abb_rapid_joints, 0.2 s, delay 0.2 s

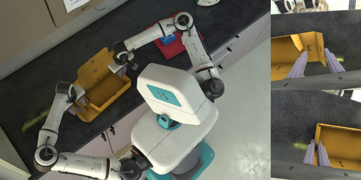R joints 105 26 -110 98 -79 75 -112, 458 -100 50, 1 0 -100, 1 100 0, 9. L joints 110 42 -112 101 -74 76 -126, 466 184 80, 0 -8 -100, 1 100 -8, 56. Torso joints 317. Base. Camera -131 371 1619, 28 -27 -92, -70 -71 0
T_ROB_R: MoveAbsJ [105.2,26.4,-110.1,98.1,-78.7,75.0,-111.6], vmax, fine, tool0;
T_ROB_R: g_MoveTo 8.6;
T_ROB_L: MoveAbsJ [109.8,41.8,-111.8,100.7,-74.2,75.9,-126.1], vmax, fine, tool0;
T_ROB_L: g_MoveTo 56.4;
Set_torso [317.5];
Set_base [0.0,0.0,0.0];

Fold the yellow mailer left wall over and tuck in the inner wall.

T_ROB_R: MoveAbsJ [104.5,26.2,-110.4,97.4,-78.5,74.9,-112.1], vmax, fine, tool0;
T_ROB_R: g_MoveTo 0.0;
T_ROB_L: MoveAbsJ [113.0,47.5,-113.9,102.6,-74.0,77.8,-128.5], vmax, fine, tool0;
T_ROB_L: g_MoveTo 26.4;
Set_torso [316.1];
Set_base [0.0,0.2,0.0];
